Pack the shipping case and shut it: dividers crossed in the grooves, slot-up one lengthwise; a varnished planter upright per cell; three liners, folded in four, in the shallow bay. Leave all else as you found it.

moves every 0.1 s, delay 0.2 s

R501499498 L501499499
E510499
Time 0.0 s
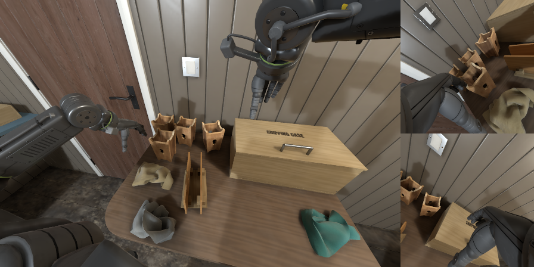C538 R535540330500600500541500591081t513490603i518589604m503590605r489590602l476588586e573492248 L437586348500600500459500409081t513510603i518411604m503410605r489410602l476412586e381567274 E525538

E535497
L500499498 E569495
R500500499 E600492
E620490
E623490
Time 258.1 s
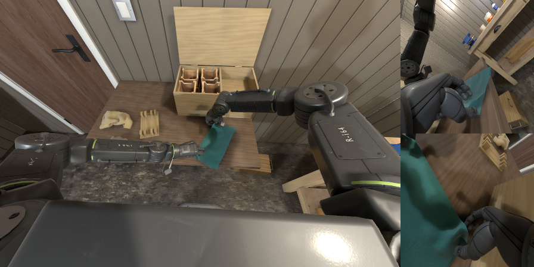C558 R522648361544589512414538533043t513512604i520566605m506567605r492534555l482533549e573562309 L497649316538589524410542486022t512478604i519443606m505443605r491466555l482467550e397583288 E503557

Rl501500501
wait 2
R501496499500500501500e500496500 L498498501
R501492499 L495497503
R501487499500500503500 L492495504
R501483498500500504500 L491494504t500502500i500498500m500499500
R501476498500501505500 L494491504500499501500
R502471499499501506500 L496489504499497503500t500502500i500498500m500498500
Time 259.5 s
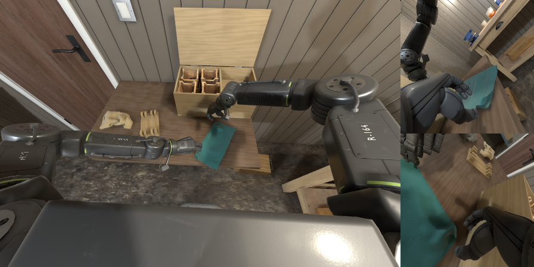C558 R523634360533594510410528534043t513512604i520566605m506567605r492534555l482533550e584554306 L494643319532592524409536480030t512482604i519439606m505439605r491466555l482467550e396572293 E503557

R547485484497502509500 L500480505498494509500t500502500i500498500m500498500e514464520
R549488484497502508500 L500483504498495508500t501505500i500496500m500496500e511470515
R549489484497502508500 L500486503498496506500t501502500i500499500m500499500e512477512
R548490483497501508500 L499490502499497505500t500503500i500497500m500497500
R548490483497501509500 L499493501499497503500t500502500
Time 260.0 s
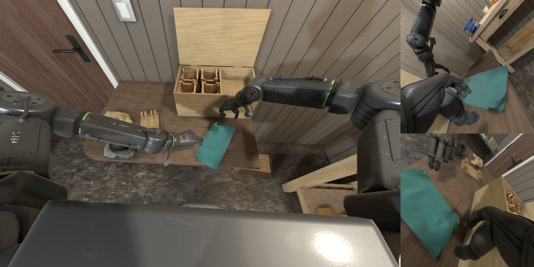C558 R542625354519598506408516536043t513512604i520566605m506567605r492534555l482533550e603552294 L493635322517596523407524471041t513487604i520434606m505434605r491466555l482467550e401558301 E503557

R547490484497501508500
R545490485498502508500
R541491486498502507500
R537491487498502507500
R532493489498501505500e513499480
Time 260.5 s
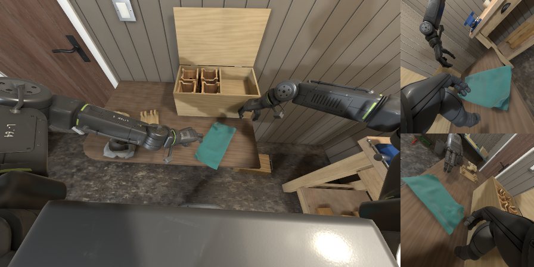C558 R561621348508600503408506538043t513512604i520566605m506567605r492534555l482533550e616554280 L493633323514596523408521468045t513489604i520432606m505432605r491466555l482467550e402554303 E503557

R526494491498501504500
R520495493499500503500
R515496494499500503500
R510497495499500502500
R507498496
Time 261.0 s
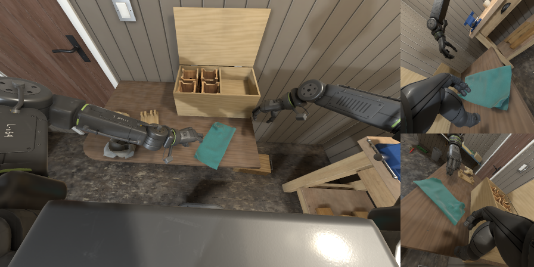C558 R571619345501600501408501539043t513512604i520566605m506567605r492534555l482533550e621554272 L493633323514596523408521468045t513489604i520432606m505432605r491466555l482467550e402554303 E503557

hold
hold
hold
hold
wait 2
R498499499
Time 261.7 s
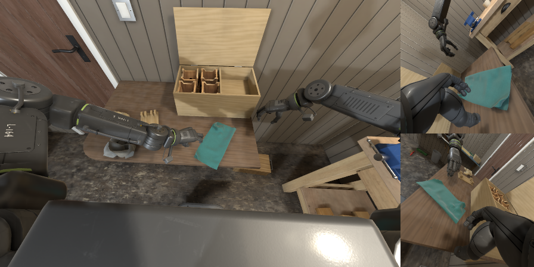C558 R573619344500600500408500539043t513512604i520566605m506567605r492534555l482533550e621554271 L493633323514596523408521468045t513489604i520432606m505432605r491466555l482467550e402554303 E503557

hold
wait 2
L501499500
L503500501500499500500
L506500504499497501500
L508500506498496501500i500501500m500501500
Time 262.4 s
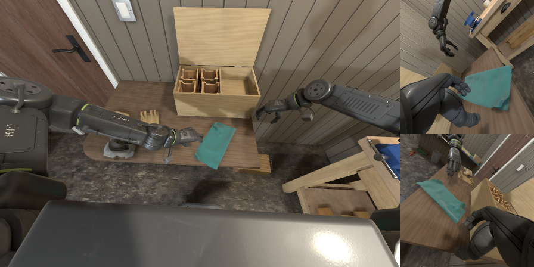C558 R573619344500600500408500539043t513512604i520566605m506567605r492534555l482533550e621554271 L493633323514596523408521467045t513489604i520432606m505432605r491466555l482467550e403554303 E503557

L512500510498494501500
L516500513497492500500t500499500
L520501517497490500500
L523501520496489501500
L528502523495487501500t500499500i500501500m500501500
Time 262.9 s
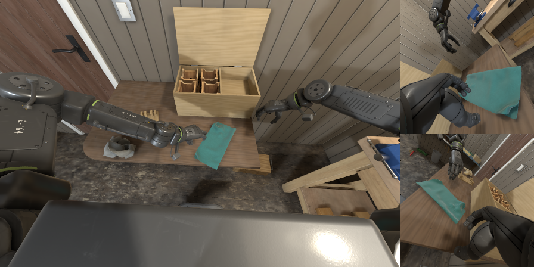C558 R573619344500600500408500539043t513512604i520566605m506567605r492534555l482533550e621554271 L498633327511597520411519459043t513489604i520433606m505433605r491466555l482467550e409555307 E503557

L532501526494485501500m500501500e543496519
L535502529494483501500t500495500i500503500m500502500
L537501532494482501500t500498500i500502500
L538502533494481502500t500496500i500502500m500502500
R499499499 L539502533493481502500t500501500m500501500
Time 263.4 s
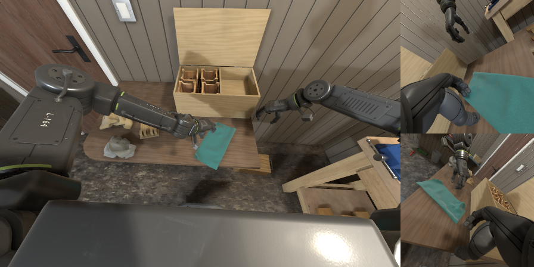C558 R573619344500600500408500539043t513512604i520566605m506567605r492534555l482533550e621554271 L513635340505599513423512437038t513486604i519435606m505435605r491466555l482467550e426554315 E503557

L538501532494482501500t500501500e549509506
L536501530494482501500t500501500m500501500e545515503
L531502526495484501500e539518500
L525504523495486501500t500499500i500501500
L520505518496488500500
